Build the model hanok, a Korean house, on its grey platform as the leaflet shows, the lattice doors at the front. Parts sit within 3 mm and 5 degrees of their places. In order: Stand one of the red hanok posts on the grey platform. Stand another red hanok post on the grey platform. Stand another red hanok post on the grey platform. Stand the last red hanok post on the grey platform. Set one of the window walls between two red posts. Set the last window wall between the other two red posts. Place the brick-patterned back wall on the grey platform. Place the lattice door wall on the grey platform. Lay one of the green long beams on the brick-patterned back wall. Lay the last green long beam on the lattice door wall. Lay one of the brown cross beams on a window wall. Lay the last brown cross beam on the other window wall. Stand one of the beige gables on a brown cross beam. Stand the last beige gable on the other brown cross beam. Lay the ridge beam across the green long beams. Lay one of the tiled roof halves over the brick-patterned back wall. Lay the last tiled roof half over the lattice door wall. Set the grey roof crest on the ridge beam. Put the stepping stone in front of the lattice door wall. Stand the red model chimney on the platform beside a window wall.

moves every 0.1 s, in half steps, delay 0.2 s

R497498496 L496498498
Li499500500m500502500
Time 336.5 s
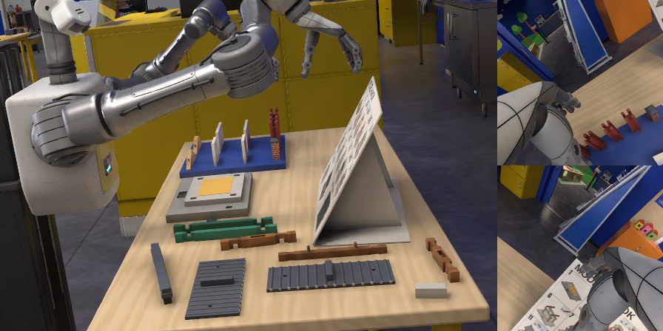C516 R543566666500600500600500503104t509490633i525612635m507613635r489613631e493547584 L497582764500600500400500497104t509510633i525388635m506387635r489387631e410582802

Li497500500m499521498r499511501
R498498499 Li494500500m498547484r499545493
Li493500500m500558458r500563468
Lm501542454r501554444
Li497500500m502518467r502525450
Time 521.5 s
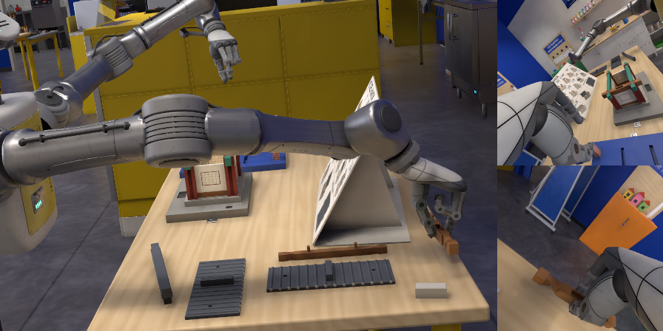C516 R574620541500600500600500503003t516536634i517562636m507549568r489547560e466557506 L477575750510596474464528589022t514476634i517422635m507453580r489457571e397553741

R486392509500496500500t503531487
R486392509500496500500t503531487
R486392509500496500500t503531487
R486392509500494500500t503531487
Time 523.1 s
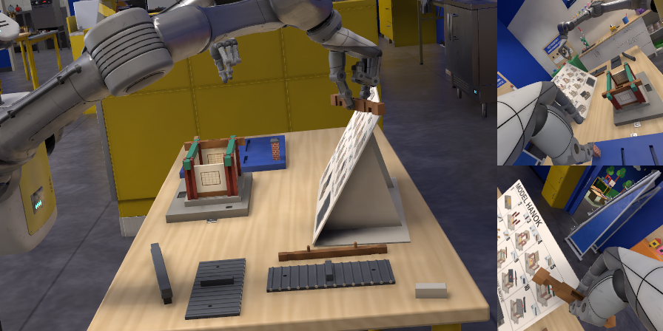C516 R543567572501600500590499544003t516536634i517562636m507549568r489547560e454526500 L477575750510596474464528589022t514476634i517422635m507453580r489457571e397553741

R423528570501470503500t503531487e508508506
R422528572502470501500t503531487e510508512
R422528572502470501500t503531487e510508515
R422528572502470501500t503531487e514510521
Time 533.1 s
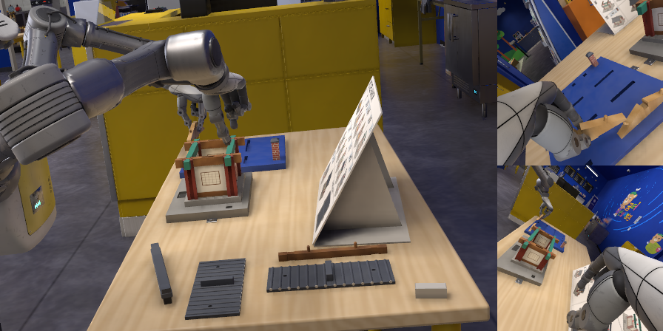C516 R484575575508596527529472591024t514523634i517579635m507547580r489543571e431538462 L449613766500600500402500521000t516462634i518441635m507452568r489453560e358528734

L515466395497534501500t504471487
L515466395498534499500t504471487
L515466395498534499500t504471487
L516466396497534501500t504471488
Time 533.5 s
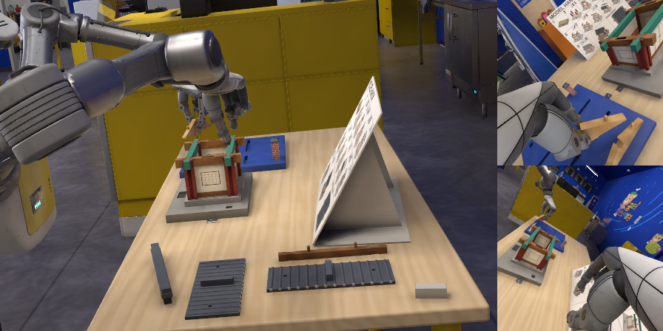C516 R484575575508596526529472591024t514523634i517579635m507547580r489543571e431538462 L452606744500600500411500545000t516462634i518441635m507452568r489453560e355525732

L516466396497534501500t504471488
L517466394498534499500t504471488
L515468393496534498500t504471487
L515468395496534500500t504471487
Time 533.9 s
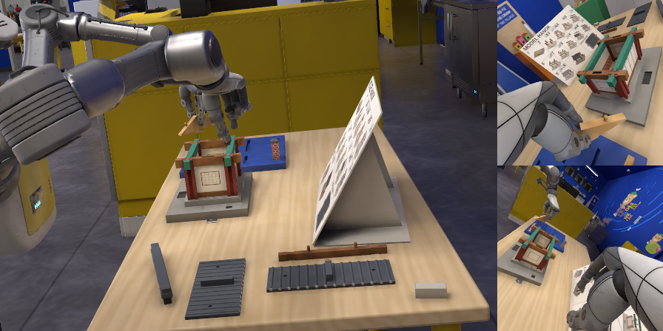C516 R484575575509596526529472591024t514523634i517579635m507547580r489543571e431538462 L456599722499600500425500566000t516462634i518441635m507452568r489453560e355526732

L516468396497534501500t504471487
L516472396498534499500t504471487
L515476393496534498500t504471488
L515482393496534498500t504471488
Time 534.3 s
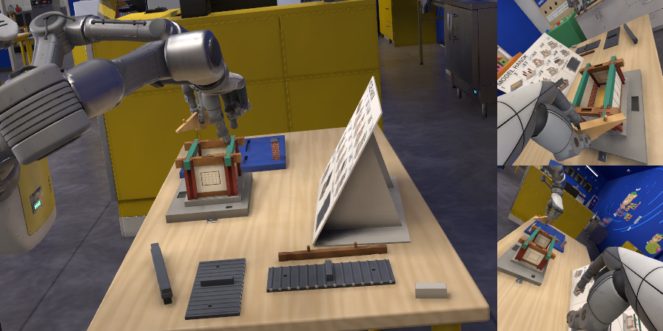C516 R484575575509596526529472591024t514523634i517579635m507547580r489543571e431538462 L459593700499600499443500582000t517462633i518441635m507452568r489453560e362532736

L515488393498534499500t504471488
L516496391497536501500t504471487
L515500390497536501500t504471487
L510502390498534499500t504471487
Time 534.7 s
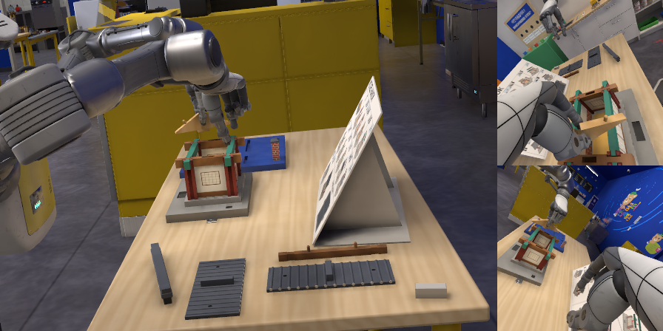C516 R484575575509596526529472591024t514523634i517579635m507547580r489543571e431538462 L463590677499600499466501594000t516462634i518441635m507452568r489453560e378546742

L506504393498532499500t504471487
L505510399498530499500t504471488
L503518420498524499500t504471488
L500528457498514499500t504471488
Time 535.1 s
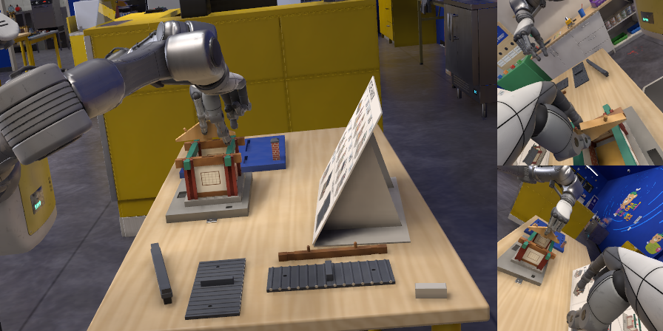C516 R484575575509596526529472591024t514523634i517579635m507547580r489543571e431538462 L465591654499600498491502600000t517462633i518441635m507452568r489453560e404562740

L497526485t504471487
Lt504471487
Lt504471487
Lt504471487
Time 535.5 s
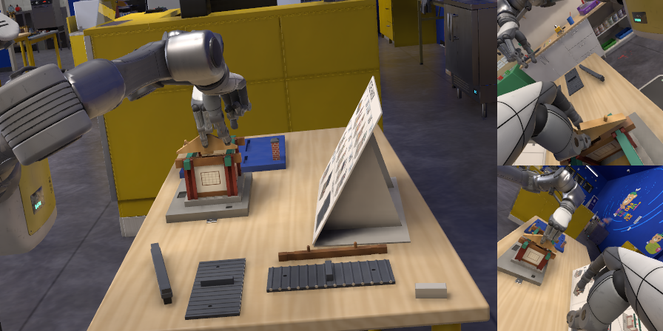C516 R484575575509596527529472591024t514523634i517579635m507547580r489543571e431538462 L466597646499600498500502600000t516462634i518441635m507452568r489453560e415568736

Lt504471488
Lt504471488
R498498499 Lt504471488
L499500502t504471487
Lt504471487
Lt504471487
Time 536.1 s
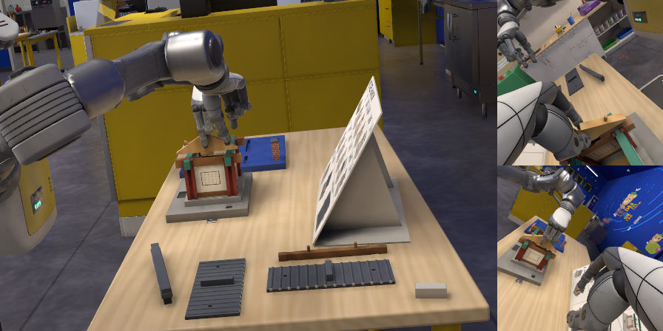C516 R484575575509596527529472591024t514523634i517579635m507547580r489543571e431538462 L466597646499600498499502600000t516462634i518441635m507452568r489453560e414568736

Lt504471487
Lt504471487
Lt504471488
L498504499498502499500t504471488
L497510501t504471488
L497514501t504471487
L498514499t504471487
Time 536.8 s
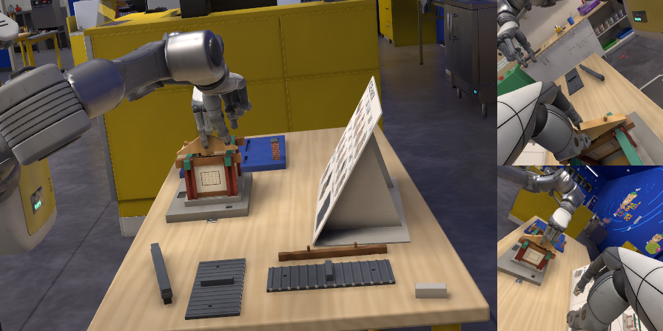C516 R484575575509596527529472591024t514523634i517579635m507547580r489543571e431538462 L466597646499600497500503600000t516462634i518441635m507452568r489453560e414569736

L498508499t504471487
L498502499t504471487
Lt504471488
Lt504471488
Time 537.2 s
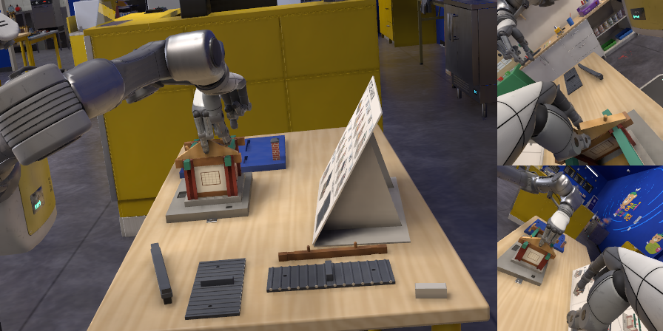C516 R484575575509596527529472591024t514523634i517579635m507547580r489543571e431538462 L466600646499600497500503600000t517462633i518441635m507452568r489453560e414570736

Lt503478492i504523490
L498502499t501492498i501508497
Lt500501500i500499500
hold
L498500499i500499500
Lt500500499
L498496499t500502500i500498500
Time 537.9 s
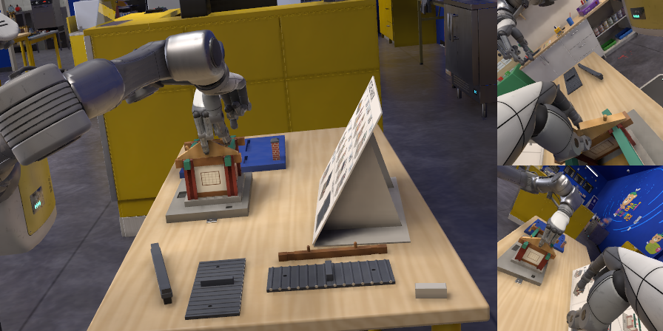C516 R484575575509596527529472591024t514523634i517579635m507547580r489543571e431538462 L466600646499600497500503600003t516464634i518439636m507452568r489453560e414570736

Lt499506500i499492499m500501503r500502503
L497494501t499510500i499487499m500503505r500503507
L497494501t498511500i499487500m500501508r500503507
L498490499i499491500m500500505r500501506
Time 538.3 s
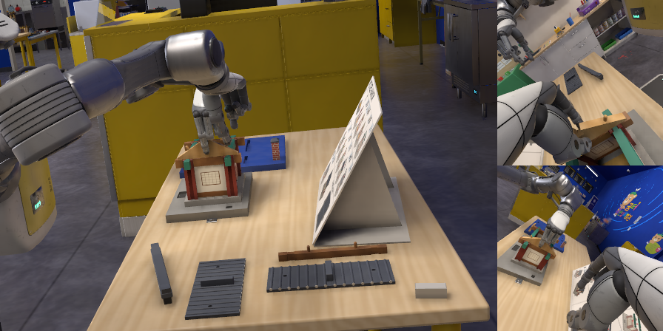C516 R484575575509596527529472591024t514523634i517579635m507547580r489543571e431538462 L466600646499600497500503600009t516468634i517434635m507452570r489454562e414570736

L498476499t500503500m500500503r500501504
L496458503m500500502r500500503
L496442521500492500500m500500502r500500502
L497440544502482501500m500500502
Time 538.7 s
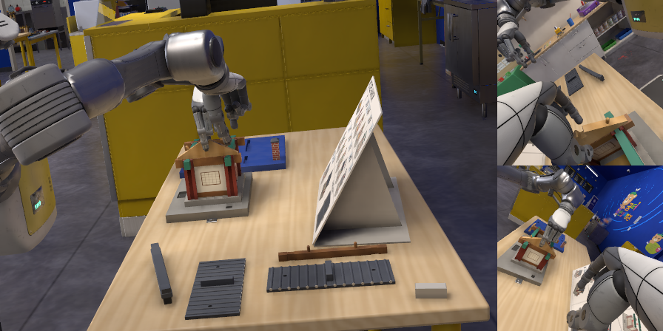C516 R484575575509596527529472591024t514523634i517579635m507547580r489543571e431538462 L466596646499600497500503600022t514477634i516423635m507454576r489457570e414569736

L495466570502472501500t500500501m500500502e431458525
L493498587502464501500m500500502e404456529
L493514596500462500500m500499502e392456525
L493518596500462500500e393448514
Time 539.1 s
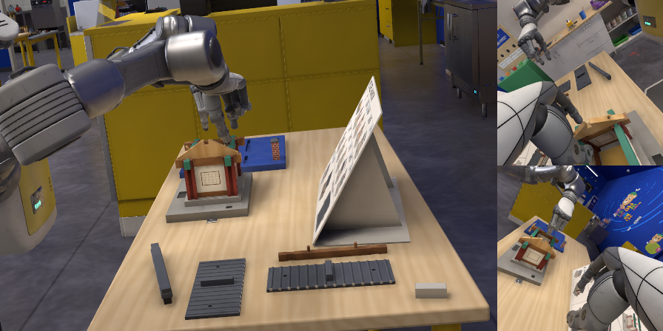C516 R484575575508596527529472591024t514523634i517579635m507547580r489543571e431538462 L465587657499600497485502599023t514477634i516422635m507454578r489456571e405561739

L494518594502462501500
L491518590504462502500
L488518588503462499500
L484518586503462499500
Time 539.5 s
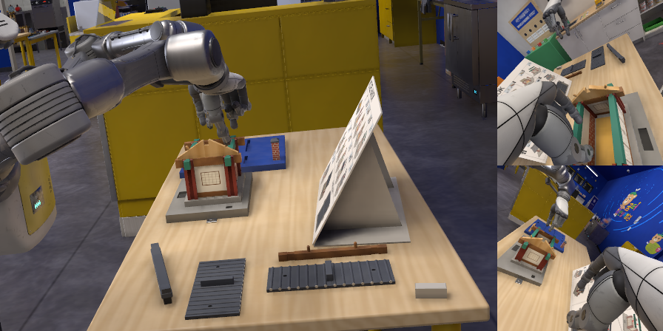C516 R484575575509596527529472591024t514523634i517579635m507547580r489543571e431538462 L465592678499600497457502590023t514477634i516422635m507453580r489456571e382550743

L481518585502462501500
L480518582502462501500
L478520581503460499500
L475522577503460499500
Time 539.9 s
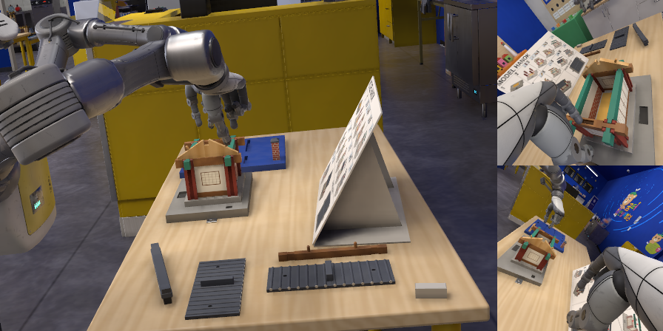C516 R484575575509596527529472591024t514523634i517579635m507547580r489543571e431538462 L461596697499600498433501575023t514477634i516422635m507453580r489456571e365534738

L472522576504462500500
L470522575504462502500
L469522572502462501500
L470522570503462499500
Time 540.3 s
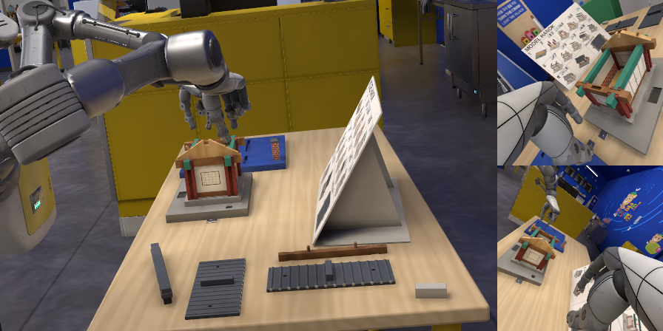C516 R484575575508596527529472591024t514523634i517579635m507547580r489543571e431538462 L457601714500600499415500552023t514477634i516422635m507453580r489456571e355523730

L467522568503462499500
L465522567502462501500
L466528566502462501500
L468534560502466501500
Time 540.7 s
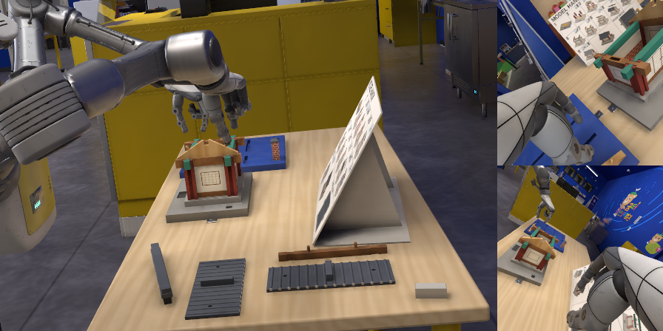C516 R484575575509596527529472591024t514523634i517579635m507547580r489543571e431538462 L450606729500600499403500526023t514477634i516422635m507453580r489456571e351516724

L480538539502478501500
L489534517503490499500
L494522503
hold
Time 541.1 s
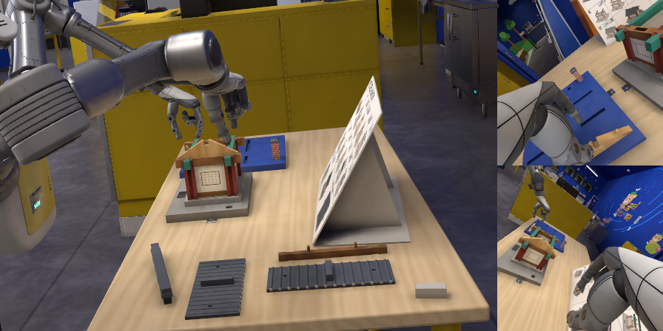C516 R484575575509596527529472591024t514523634i517579635m507547580r489543571e431538462 L445614740500600499400500506023t514477634i516422635m507453580r489456571e353512721

L499498497500500500500
L499498497
L499500497t500497500
L499510497t501494500i500504501
L499522497t501494500
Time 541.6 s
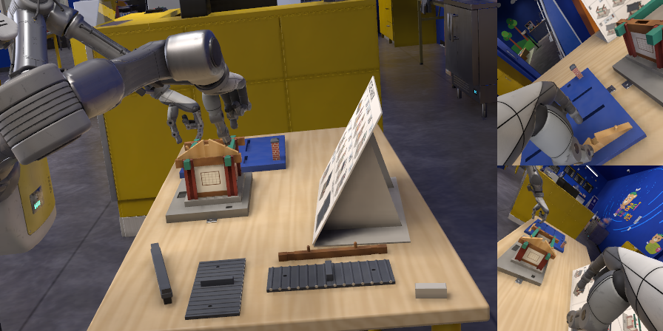C516 R484575575509596527529472591024t514523634i517579635m507547580r489543571e431538462 L445616741500600500400500505023t514477634i516422635m507453580r489456571e354512722

L499540497t501495500i500504500
L499552497t501495500i500506500
L497548496500498500500t501496500i500507500
L496532498t501496500i500506500
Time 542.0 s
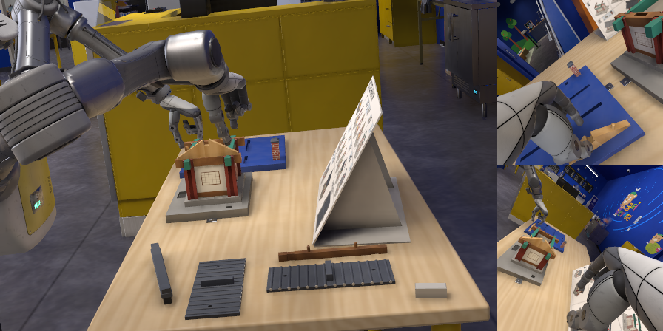C516 R484575575509596527529472591024t514523634i517579635m507547580r489543571e431538462 L445621741500600500400500505015t515471634i516425636m507453580r489456571e358513723

L496512498t501496500i501507500
Lt501496500i501507500
Lt501496500i501506500
L498498499t501495500i501507500
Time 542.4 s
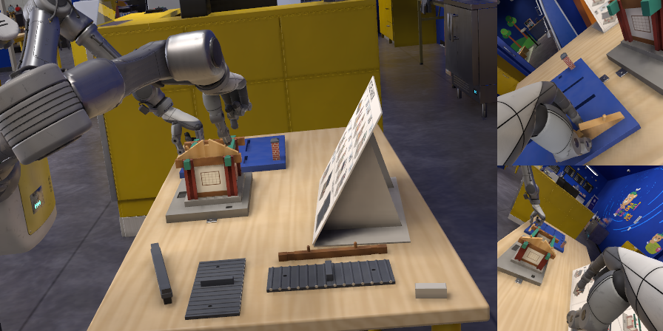C516 R484575575509596526529472591024t514523634i517579635m507547580r489543571e431538462 L445629740499600499400499504006t516465634i517433636m507453580r489456571e365513724

Lt500499499i500503499
Lt501488496i502514495m500500498r500500499
Lt502476490i504523489m500500496r500500497
L497496501t504468486i506529485
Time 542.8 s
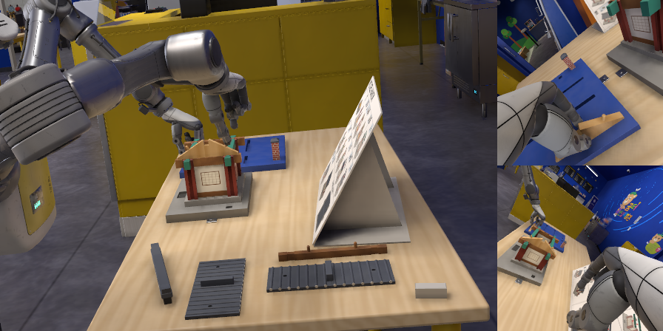C516 R484575575509596527529472591024t514523634i517579635m507547580r489543571e431538462 L445629740500600500400500504002t516463635i517438637m507453580r489456571e365513724

L497484501t504469486m500500497r500500497
L498472499t504470487i506529485m500500497r500500497
L499462497t503470487m500500497r500500497
L498462499t503470487m500500497r500500497
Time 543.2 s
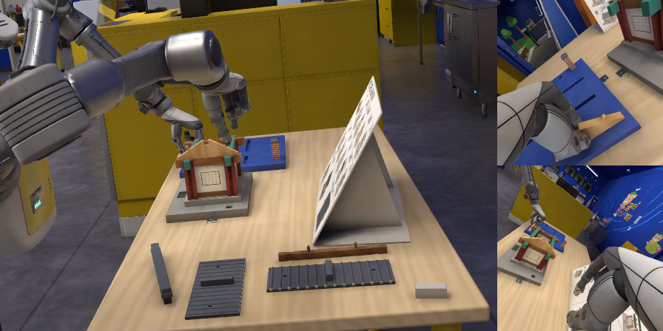C516 R484575575508596527529472591024t514523634i517579635m507547580r489543571e431538462 L445628740500600500400500504000t517462634i517440635m507453576r489456568e364513724

L498474499t503470487m500500497r500499497
Lt503470486m500500497r500499497
Lt503470486m500500497r500499497
Lt503470487m500500497r500499498
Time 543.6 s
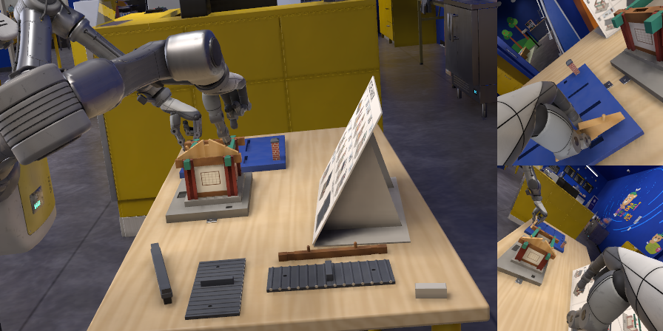C516 R484575575509596527529472591024t514523634i517579635m507547580r489543571e431538462 L445621740500600500400500504000t517462634i517440635m507452572r489456564e359512723

L499496497500502500500t503471487m500499497
L499486493500506500500t503470487r500498499
L502476488500510500500t503470487e486504502
L509470475500520500500t503470487e479516509
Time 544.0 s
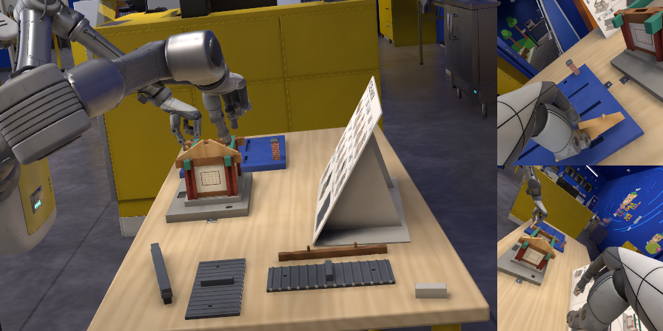C516 R484575575509596527529472591024t514523634i517579635m507547580r489543571e431538462 L445621740500600500400500505000t517462634i517440635m507452569r489455561e358513723

L513468462500530500500t503470487
L517468455498536499500t503470487
L518468453498538499500t503470487
L518470453498538499500t503470487
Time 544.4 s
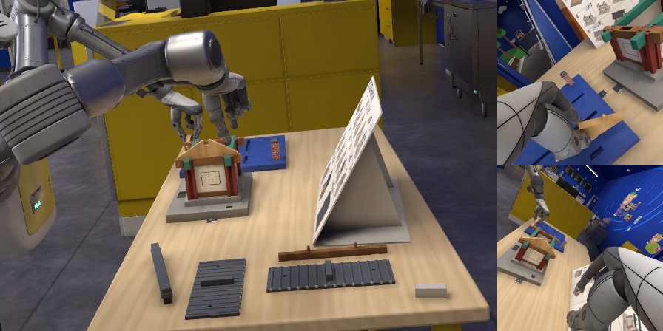C516 R484575575508596527529472591024t514523634i517579635m507547580r489543571e431538462 L447616735500600500402500519000t517462634i517440635m507451568r489453560e353516725

L518468453498536499500t503470487
L516468452498538499500t503470487
L516468452498538499500t503470487
L518468453498538499500t503470487
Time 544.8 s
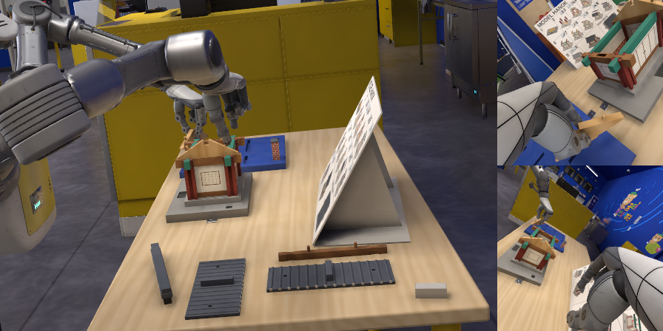C516 R484575575509596527529472591024t514523634i517579635m507547580r489543571e431538462 L451610726501600499411501545000t517462634i517440635m507451568r489453560e351523729

L518468453497538501500t503470487
L518468453497538501500t503470487
L517468455498536499500t503470487
L517470455498536499500t503470487
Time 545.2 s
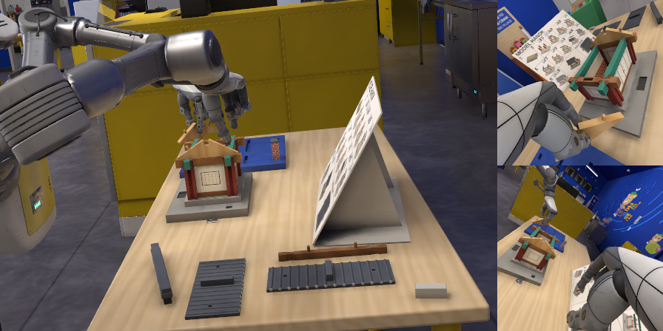C516 R484575575509596527529472591024t514523634i517579635m507547580r489543571e431538462 L455603716501600498427502568000t517461634i517440635m507451568r489453560e355529734

L518468453498538499500t503470487
L518468453498538499500t503470487
L518470453498536499500t503470487
L516474452498538499500t503470487
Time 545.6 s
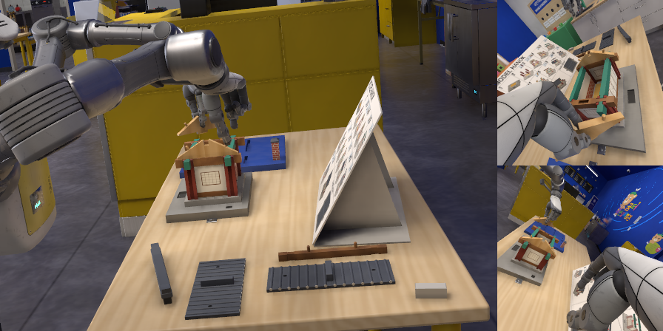C516 R484575575509596527529472591024t514523634i517579635m507547580r489543571e431538462 L459597706501600497448503586000t517461634i517440635m507451568r489453560e363536738

L516478452499538497500t503470487
L518484453499536497500t503470487
L518492453498536499500t503470487
L516506456498534499500t503470487
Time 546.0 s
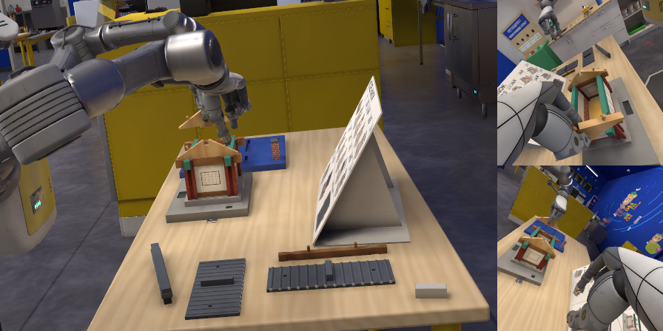C516 R484575575509596526529472591024t514523634i517579635m507547580r489543571e431538462 L463591696501600496474504597000t517462634i517440635m507451568r489453560e375543741

L513518462498530499500t503470487
L506526476500518500500t503470487
L500530491500506500500t503470487
L496520498t503470487
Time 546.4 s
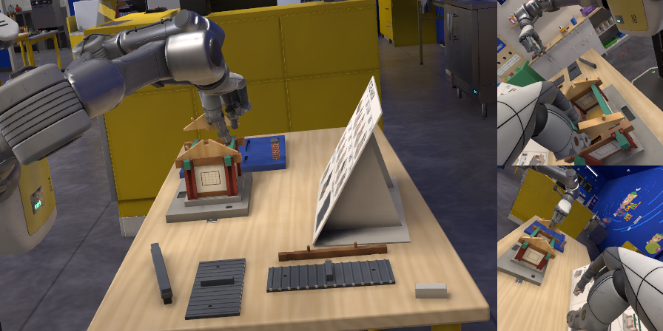C516 R484575575509596526529472591024t514523634i517579635m507547580r489543571e431538462 L467593687501600495499505600000t517462634i517440635m507451568r489453560e388551742

Lt503470487
Lt503470487
L499498497t503470487
Lt503470487
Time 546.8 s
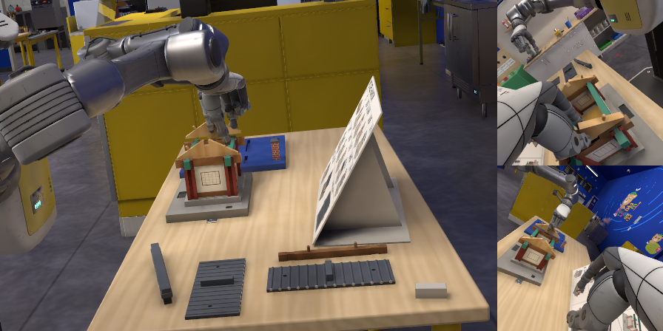C516 R484575575509596527529472591024t514523634i517579635m507547580r489543571e431538462 L467597686501600495502505600000t517462634i517440635m507451568r489453560e390553742

Lt503470487
Lt503470487
Lt503470487
Lt503470487
Lt503470487
Lt503470487
Lt503470487
L499500497t503470487
L498506499502502501500t502470487
L498512499t502470487
L498516499t502470487
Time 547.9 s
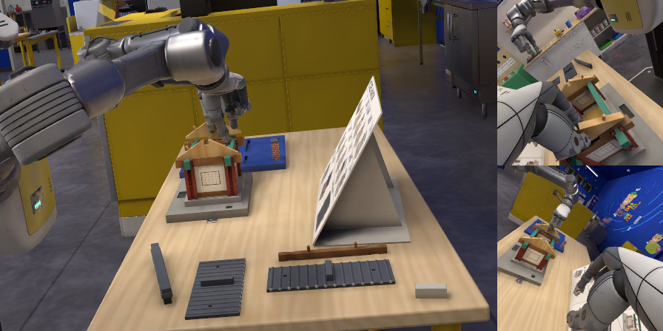C516 R484575575509596527529472591024t514523634i517579635m507547580r489543571e431538462 L467597686501600495502505600000t517462634i517440635m507451568r489453560e390553742

L498512499t502470487
Lt502470487
Lt502470487
Lt502470487
